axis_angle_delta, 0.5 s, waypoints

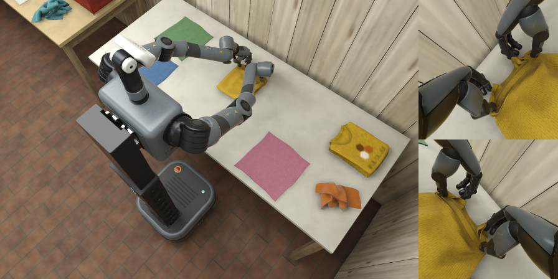R 746 -67 835, -1 1 -100, 94 35 0, 28, tips 17 25 123, 26 69 124, 6 70 125, -14 66 121. L 746 74 835, -1 0 -100, -95 32 1, 29, tips 17 -25 123, 26 -70 125, 6 -70 125, -14 -66 121. Base. Camera -203 -606 2230, 30 32 -90, 67 -74 -4

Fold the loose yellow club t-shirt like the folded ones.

right position: 1.4 0.0 0.4; rotation: -0.68 -0.34 -0.65 0.6; gripper: 3.5; thumb: -0.1 -0.5 0.0; index: 0.0 0.2 0.0; middle: 0.0 0.1 0.0; ring: -0.1 0.6 0.1
left position: 1.4 0.0 0.4; rotation: 0.61 -0.79 0.13 0.1; gripper: 3.1; thumb: 0.0 0.2 0.0; index: 0.0 -0.1 0.0; middle: 0.0 0.0 0.0; ring: -0.1 -0.5 0.0
base: 0.0 0.0 0.0
